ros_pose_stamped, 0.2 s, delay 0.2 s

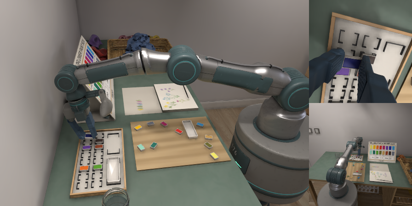R 748 -97 55, -20 2 -98, -98 7 21, 28. Base. Camera 651 634 671, -16 -82 -55, -98 17 4
pose: {position: {x: 0.7482, y: -0.0974, z: 0.0546}, orientation: {x: 0.677, y: -0.728, z: -0.077, w: 0.069}}
gripper: {position: 0.0279}
base: {forward: 0.0000, left: 0.0000, turn_left: 0.000}

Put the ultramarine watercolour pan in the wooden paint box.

pose: {position: {x: 0.7593, y: -0.0979, z: 0.0393}, orientation: {x: 0.696, y: -0.712, z: -0.072, w: 0.068}}
gripper: {position: 0.0249}
base: {forward: 0.0000, left: 0.0001, turn_left: 0.000}
